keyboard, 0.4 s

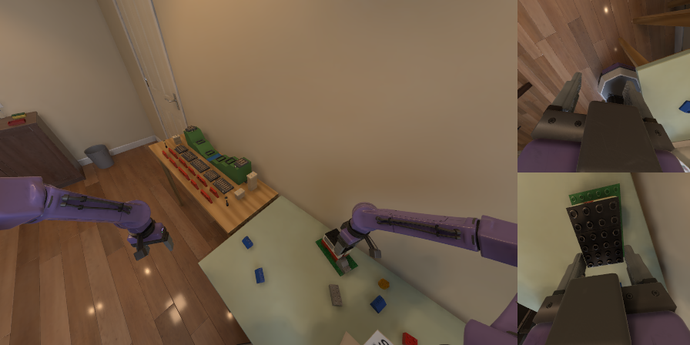R 346 675 330, 1 100 1, 91 -1 41, 68. L -369 628 301, 0 100 0, 98 0 20, 73. Base. Camera 770, 0 65 76, 100 0 0

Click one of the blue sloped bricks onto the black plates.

R> a18 r24 w1 q5 j1
